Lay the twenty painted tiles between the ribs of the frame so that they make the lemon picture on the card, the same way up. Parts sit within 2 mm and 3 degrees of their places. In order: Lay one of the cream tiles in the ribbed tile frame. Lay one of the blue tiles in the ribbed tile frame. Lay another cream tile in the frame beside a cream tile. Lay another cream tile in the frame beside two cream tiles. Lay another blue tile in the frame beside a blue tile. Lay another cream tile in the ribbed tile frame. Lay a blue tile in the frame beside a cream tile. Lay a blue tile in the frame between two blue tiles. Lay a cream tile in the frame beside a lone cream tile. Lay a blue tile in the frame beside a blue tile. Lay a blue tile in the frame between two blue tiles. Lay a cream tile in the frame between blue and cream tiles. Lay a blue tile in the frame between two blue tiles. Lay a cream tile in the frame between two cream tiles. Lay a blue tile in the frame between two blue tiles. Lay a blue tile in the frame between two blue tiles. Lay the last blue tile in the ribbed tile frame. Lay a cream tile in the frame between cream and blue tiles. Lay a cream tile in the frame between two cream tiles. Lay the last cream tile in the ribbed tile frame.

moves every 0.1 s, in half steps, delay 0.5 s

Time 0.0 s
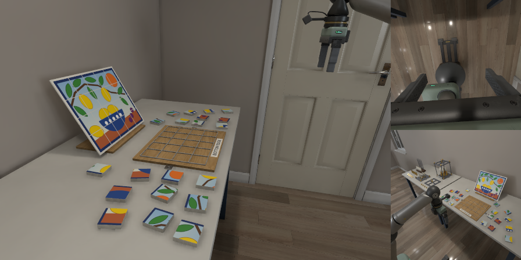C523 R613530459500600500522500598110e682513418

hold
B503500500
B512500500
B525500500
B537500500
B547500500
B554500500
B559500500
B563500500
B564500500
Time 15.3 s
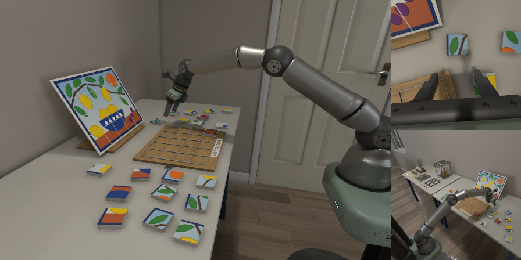C523 R470591513462590521543497590066e570524452

R497508503
hold
hold
hold
R501514497
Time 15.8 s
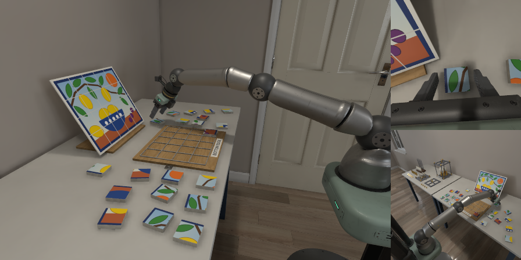C523 R456597522452583527549499587066e562547460

R500528496
R501528497500498500500
R500520500
R501512502
R500506500500500500474
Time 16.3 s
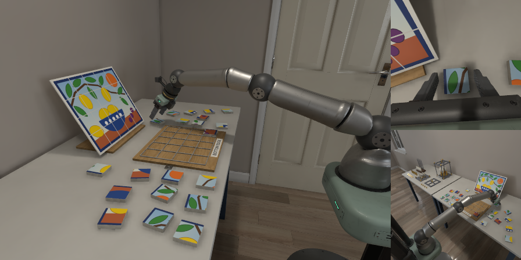C523 R455598522451583527548499588066e562547461

hold
hold
hold
R500498500
R500486500
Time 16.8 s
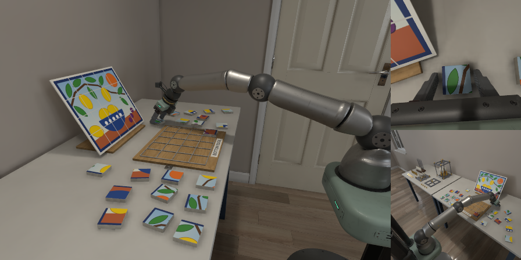C523 R456604522451583527547500588066e562547460

R499472498500502500500
R502456490500508500500
R507450475500516500500
R514454446500536500500
R523466419499556498500
R531482392499574498500
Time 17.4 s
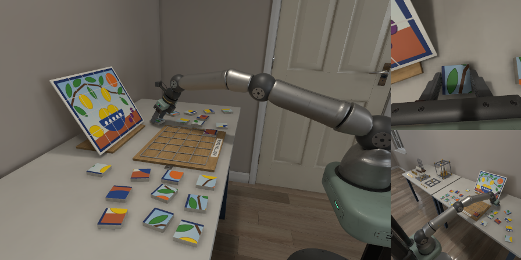C523 R456602522451583527547500588053e562547460

R536494379500586500500
R537498370502590499500
R539502371502590499500
R536512383502580499500
R529520403502566499500
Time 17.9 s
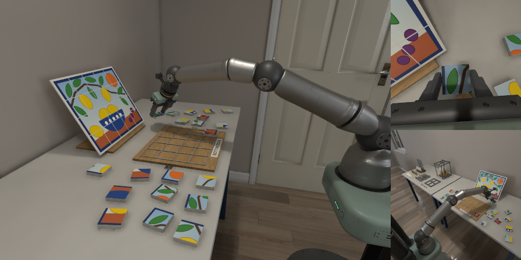C523 R459591508462583541574500568053e561535445

R521526435499546498500
R512528462499528498500
R506524484
R501516493
hold
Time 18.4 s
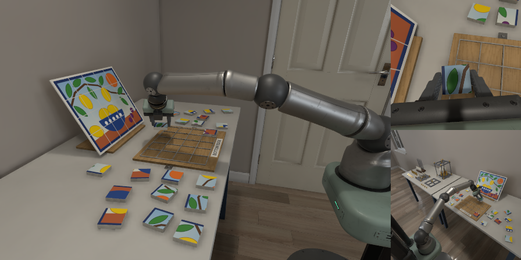C523 R469592475502583556600501496053e556541417

hold
hold
R498506501
R498512501
R500516500
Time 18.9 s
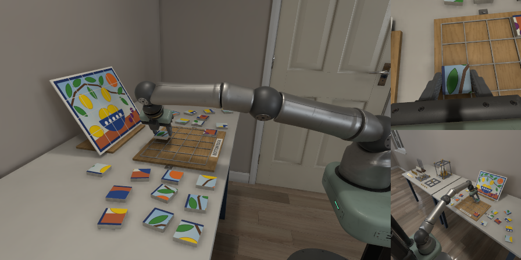C523 R471597468512583555598500478053e553550418

R500516500
R500514500
R500510500
hold
hold
R500502500500502500510
